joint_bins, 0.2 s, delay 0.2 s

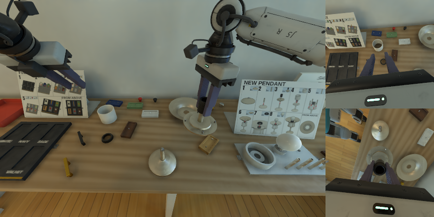R joints 107 31 -86 87 -76 103 -44, 480 -144 275, -1 -1 -100, 97 23 -1, 39. L joints 132 61 -108 110 -93 80 53, 534 312 340, 57 6 -82, 10 -100 0, 37. Torso joints 397. Base. Head 0 39. Camera 156 0 537, 78 0 -63, 0 -100 0

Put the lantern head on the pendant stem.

127 120 127 129 129 125 133 58 128 128 128 128 128 128 128 74 128 128 128 128 128 128
